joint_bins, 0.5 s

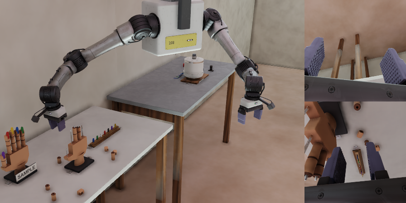R joints -46 49 49 82 67 -90 24, 121 -725 980, -7 13 -99, -87 -48 -1, 36. L joints 48 9 -51 74 41 -101 45, 576 53 1013, 0 0 -100, 0 -100 0, 94. Torso joints 524. Camera 1620 -1139 1719, -79 49 -38, 53 85 0

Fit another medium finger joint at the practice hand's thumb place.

182 127 70 50 120 160 91 99 128 128 128 128 128 128 128 255 128
